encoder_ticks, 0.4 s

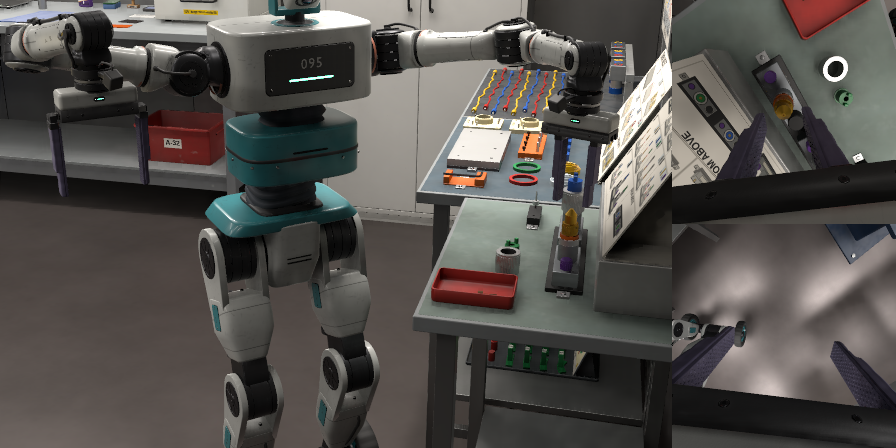R joints 11 105 6 103 108 -103 14, 342 -487 246, 0 0 -100, 0 -100 0, 128. L joints 101 32 -98 50 99 -95 -47, 608 320 168, -1 0 -100, -90 -44 1, 48. Torso joints 387. Base. Camera 1883 -815 771, -83 42 -37, 45 89 -1
2173,3237,2111,3221,3277,882,2212,128,3196,2417,937,2614,3169,969,1517,48,387,0,0,2048

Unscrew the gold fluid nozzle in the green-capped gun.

2172,3236,2110,3221,3277,882,2212,128,3189,2424,926,2632,3169,989,1527,48,388,0,0,2048
